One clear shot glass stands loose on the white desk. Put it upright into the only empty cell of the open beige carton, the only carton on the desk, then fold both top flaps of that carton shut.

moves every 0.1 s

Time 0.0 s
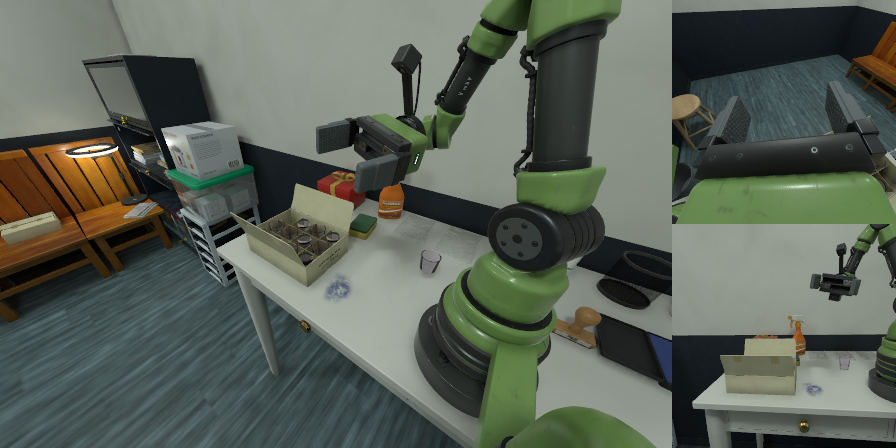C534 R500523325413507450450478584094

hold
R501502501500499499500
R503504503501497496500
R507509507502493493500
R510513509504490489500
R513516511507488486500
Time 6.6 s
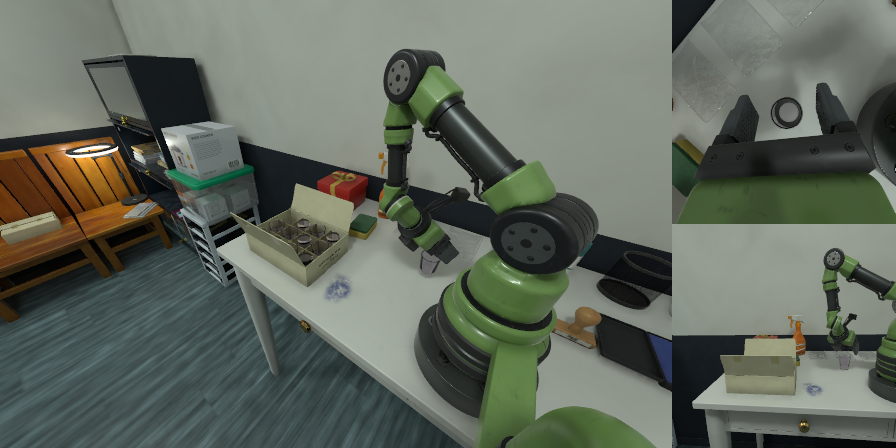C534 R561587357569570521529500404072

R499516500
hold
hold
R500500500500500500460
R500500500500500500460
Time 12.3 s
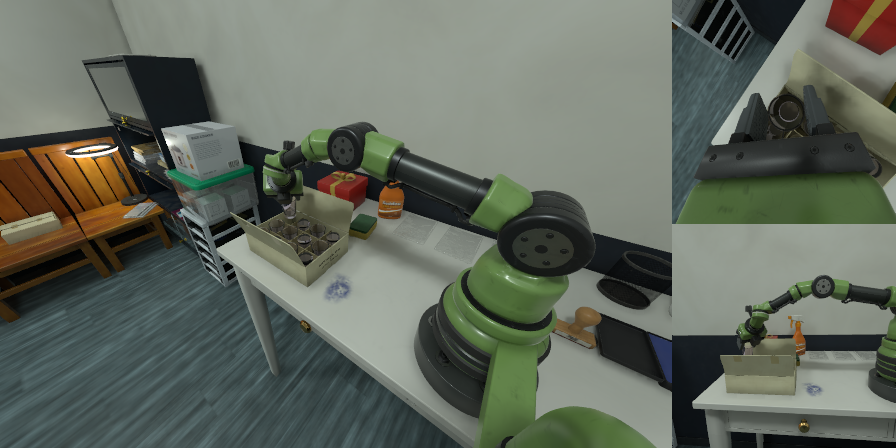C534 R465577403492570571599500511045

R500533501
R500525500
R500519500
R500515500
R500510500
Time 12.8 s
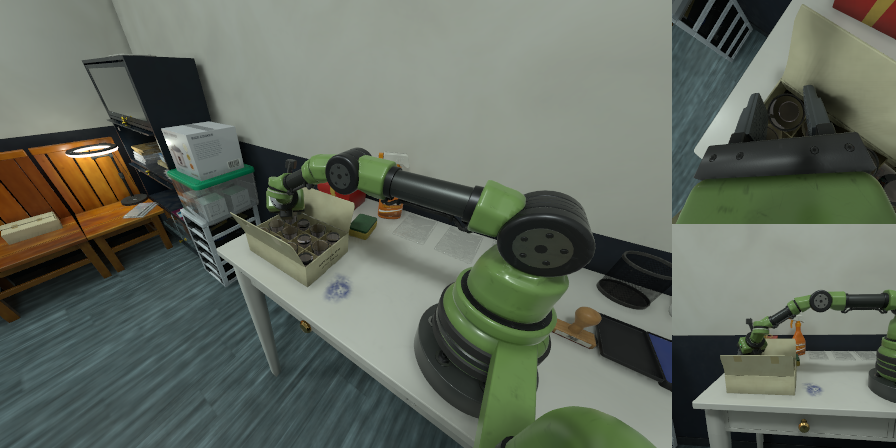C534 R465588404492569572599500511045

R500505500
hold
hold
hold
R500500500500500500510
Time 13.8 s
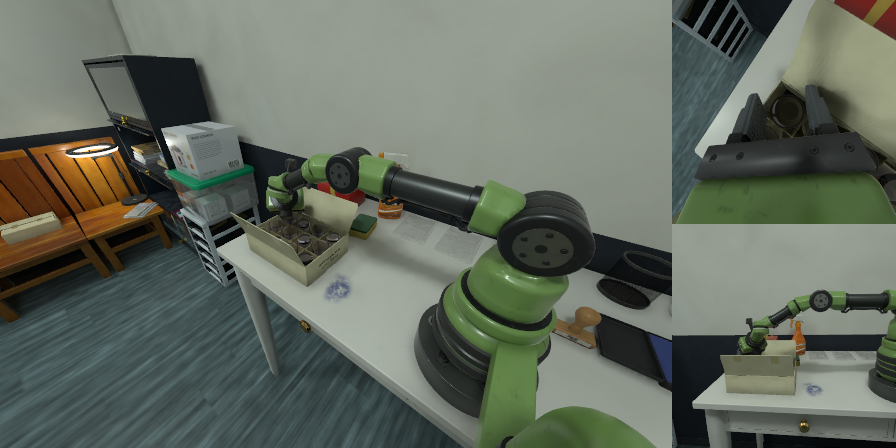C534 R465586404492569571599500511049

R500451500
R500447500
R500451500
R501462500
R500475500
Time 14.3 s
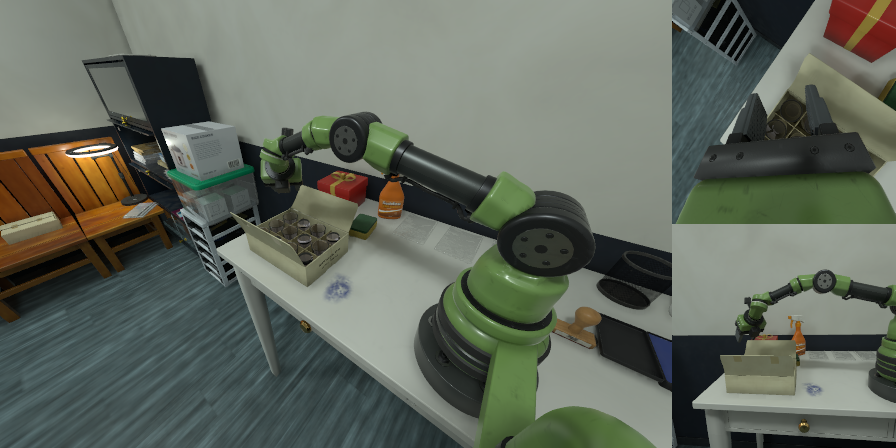C534 R465566404492569571599500511049

hold
hold
R500499500
hold
hold
R497500491500500500465
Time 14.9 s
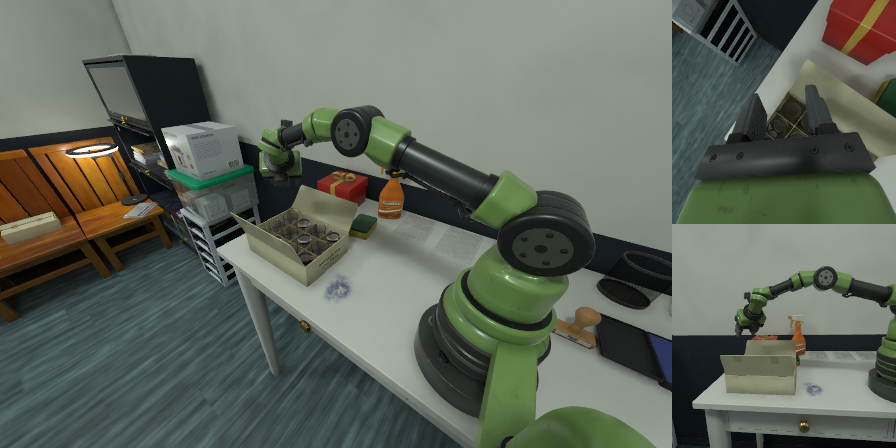C534 R465563404492569571599500511049

R494500480499499499500
R489500463499497499500
R485500449500495499500
R481500438501493499500
R480500433501491500500
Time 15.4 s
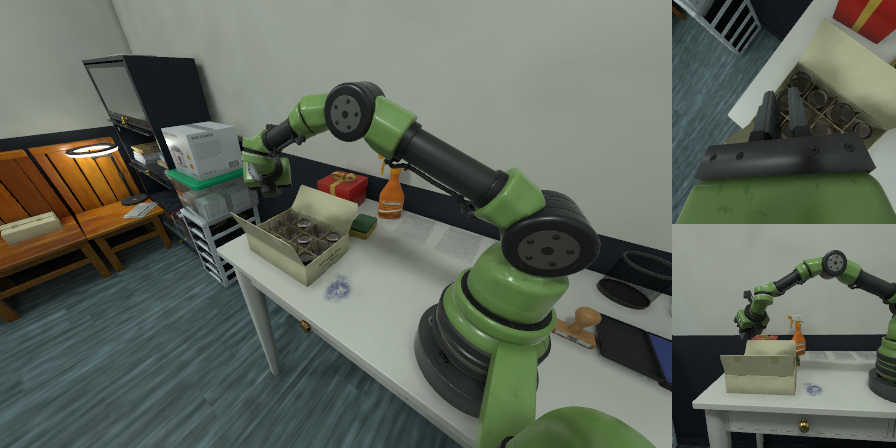C534 R459563385488569571598499517014

R479500431501488500500
R478500431501486501500
R478500432502485502500
R479503435502485503500
R482511446501487503500
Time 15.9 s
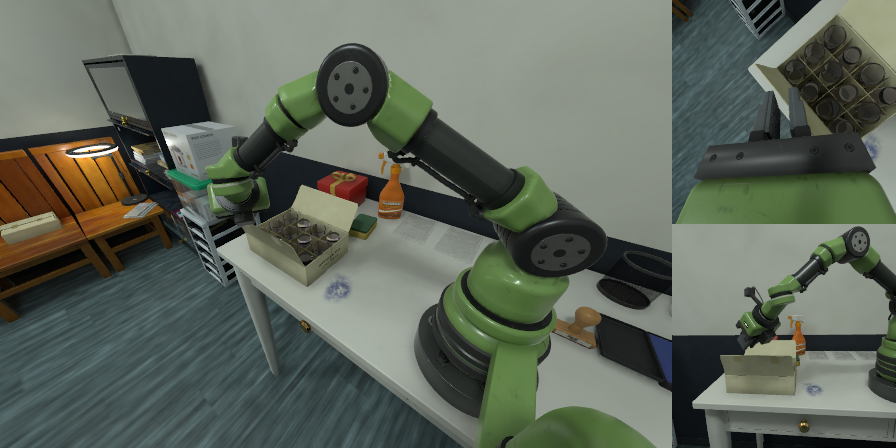C534 R450563357472567569593500537014

R487521459501488502500
R493533477500491500500
R499539492499492498500
R508531508499495498500
R516516520499497499500
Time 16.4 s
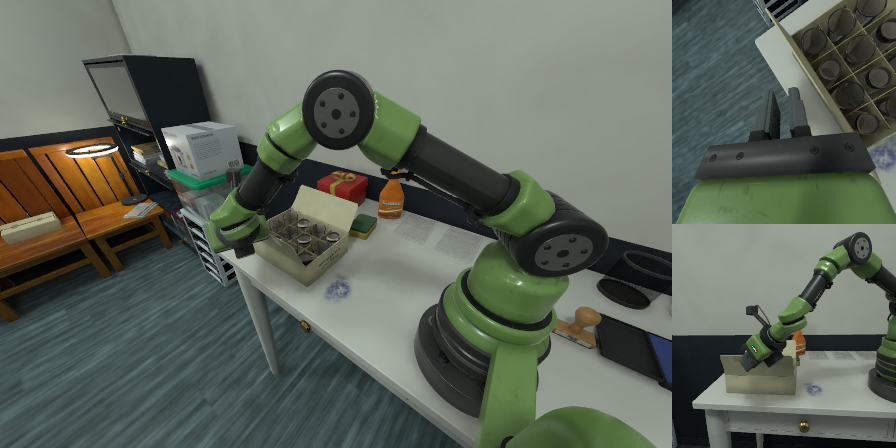C534 R449575351465567566588500547014

R525501531
R530493539
R533496543
R533505542
R529518537
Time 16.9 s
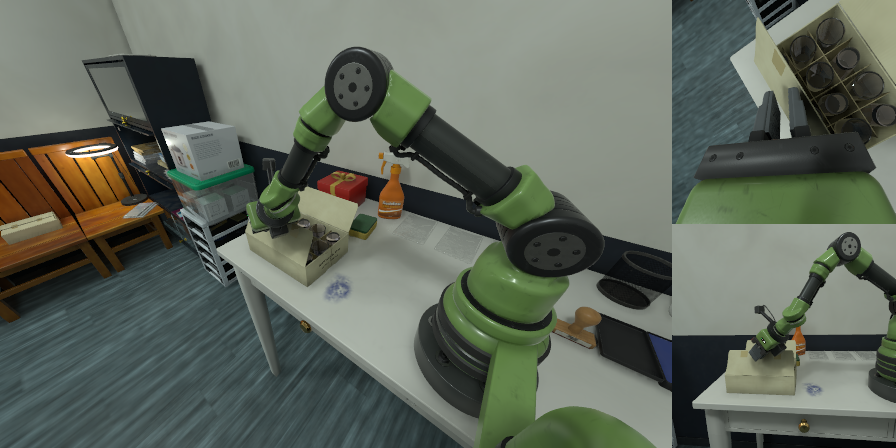C534 R462575367464567565588500548014

R524526530
R517527522
R513523515
R509518511
R507515508
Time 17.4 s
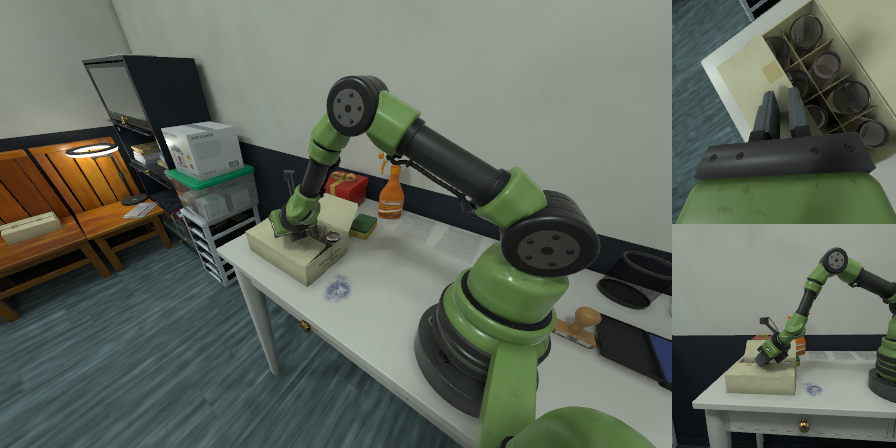C534 R468585376464567565588500548014

R504510505
hold
hold
R501502500
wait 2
R504495505499500499500
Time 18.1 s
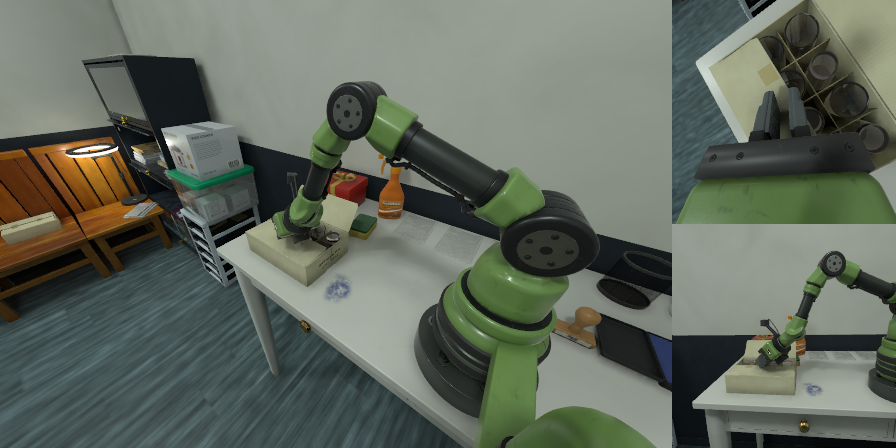C534 R469587377464567565588500548014

R509486511499500498500
R516472521498500497500
R522461529498499496500
R526454534497496497500
R528452536497493497500
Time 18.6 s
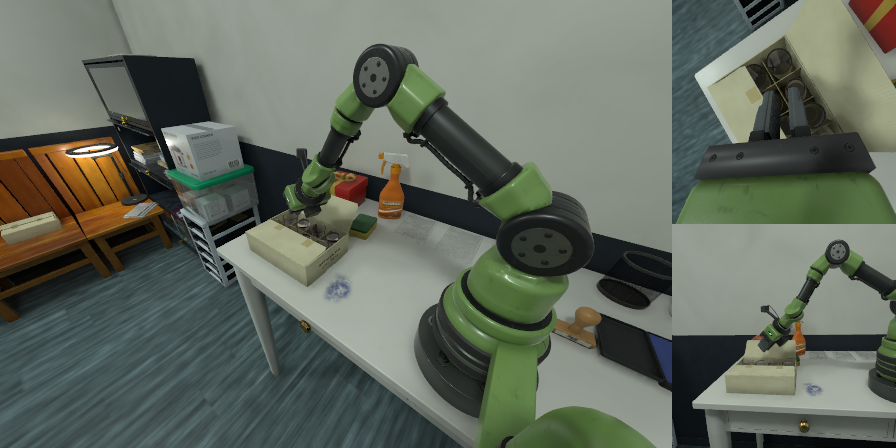C534 R477573387466570562586498550014

R528458535497491498500
R525466533498490499500
R520479527498491500500
R516489521499493500500
R513494517499495500500
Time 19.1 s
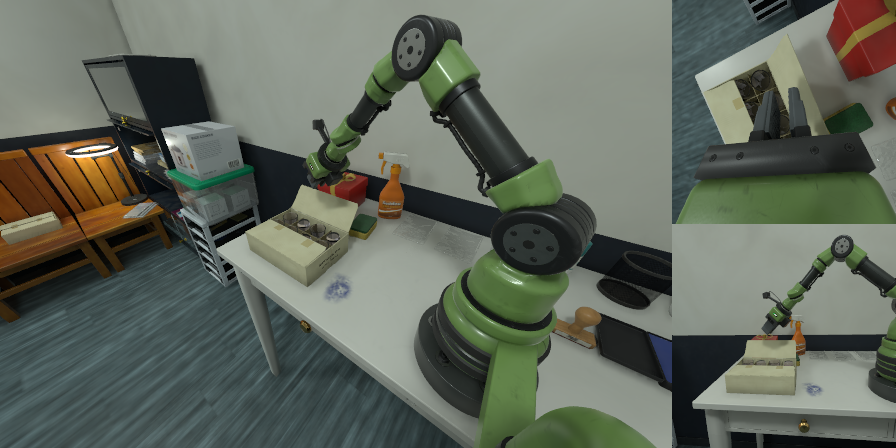C534 R486562399459573555579499561014

R512496516500495500500
R513497518500495501500
R519498526501492502500
R524500533502490504500
R528504538504487505500
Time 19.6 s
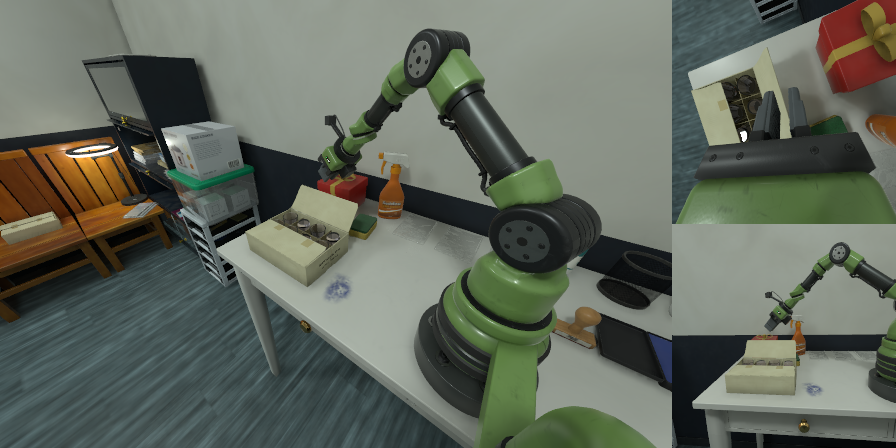C534 R494561409452572550572500569014

R525512535505486505500
R518527525504484504500
R510540513503484503500
R503547504501487501500
R498542497501491501500
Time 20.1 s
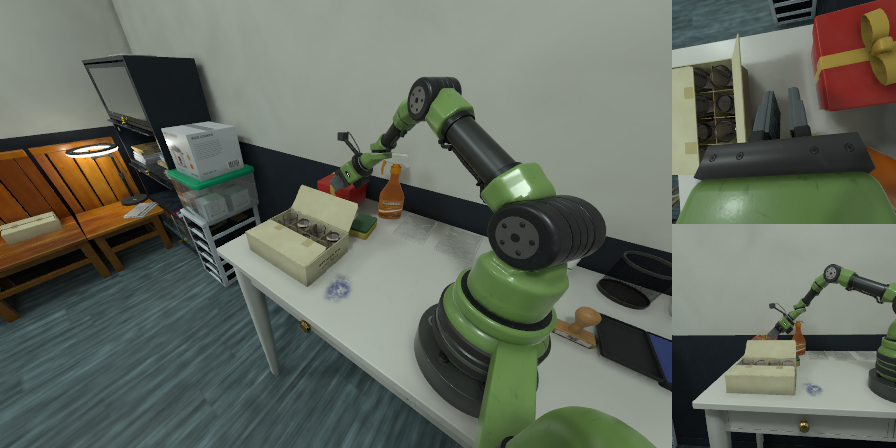C534 R499575417438567541556500583014

R491525488500494500500
R484505479
R477486470500498500500
R472478464
R469479459
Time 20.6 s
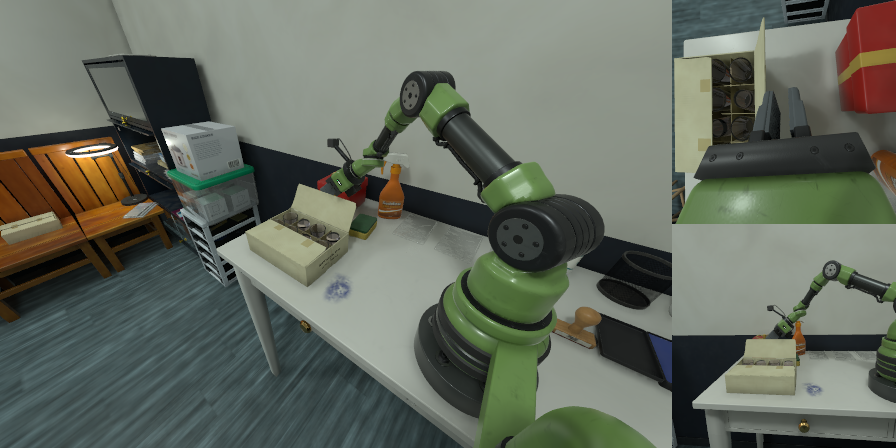C534 R491574407436567539552500585014

R467488457
R467502457
R469516460
R474527466500500500500
R480532473
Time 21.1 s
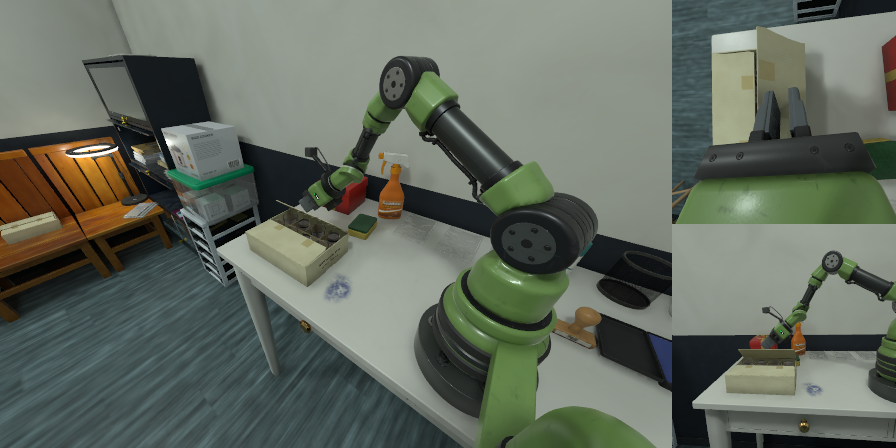C534 R478578390436567539552500585014

R485528480
R489522485
R492516489
R494513491
R496508494
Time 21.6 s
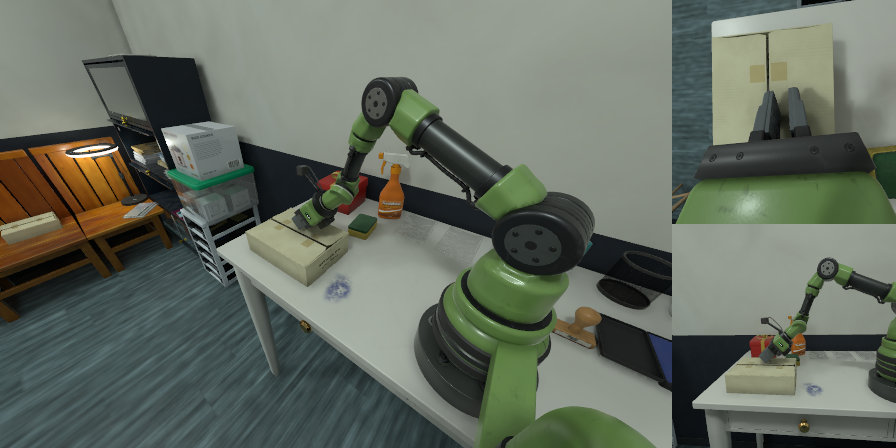C534 R474587384436567539552500585014

hold
hold
hold
R502494498499500500540
R506485496499500499540
R510469494499499499540
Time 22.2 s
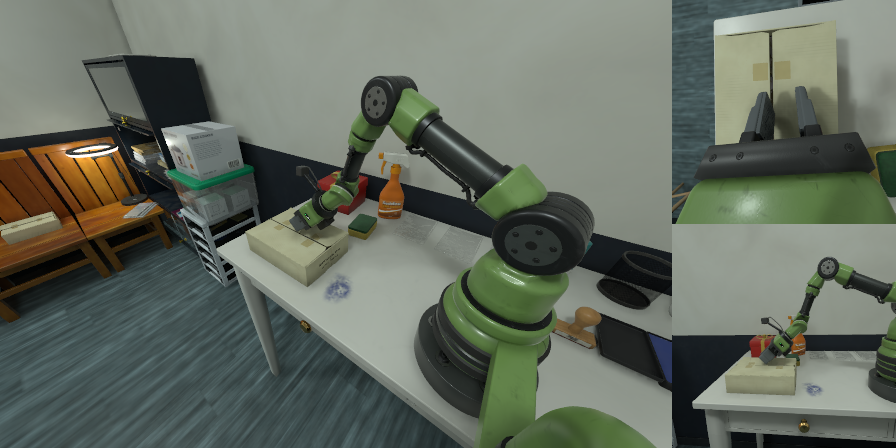C534 R475585383436567538552500585039

R514458492499499499540
R517451490500500500536
R517451490
R514459492
R510470494
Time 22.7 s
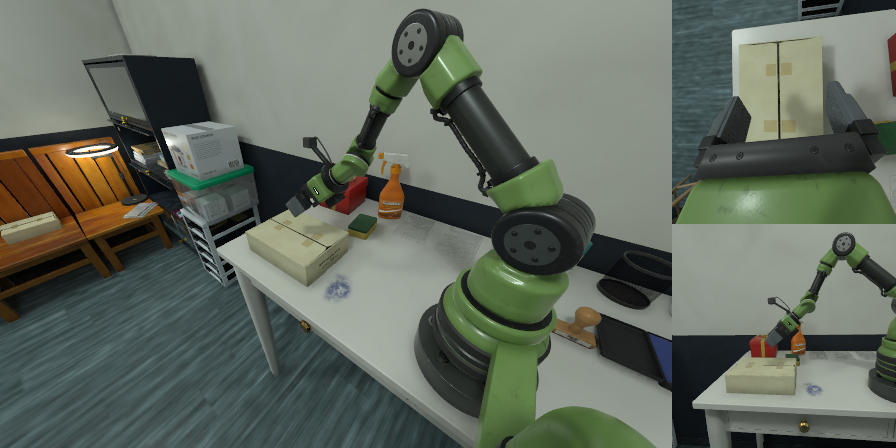C534 R481567379437567538552500586094

R506483497
hold
hold
hold
hold
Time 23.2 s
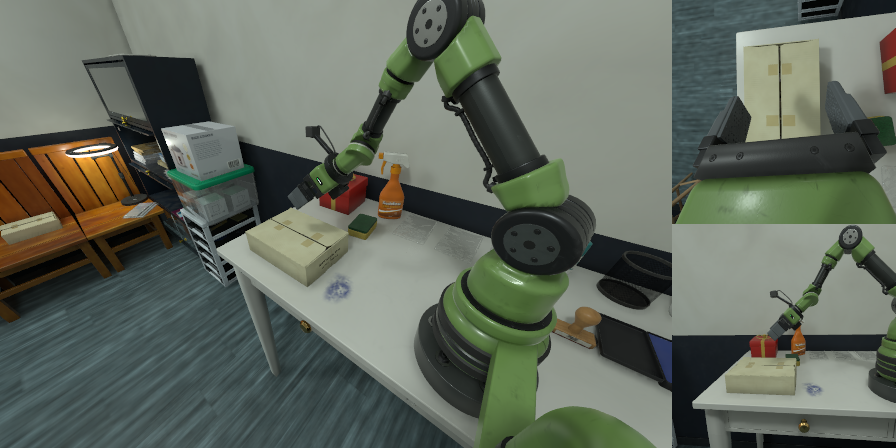C534 R482562379437567538552500586094

hold
hold
hold
hold
hold
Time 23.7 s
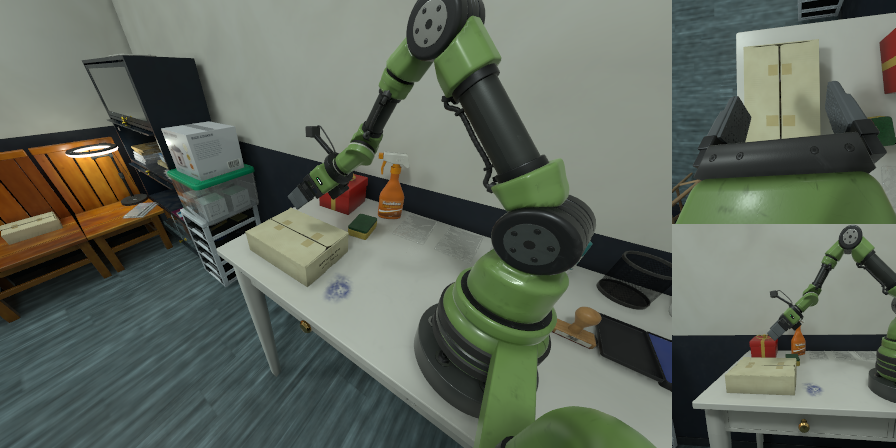C534 R482562379437567538552500586094

done
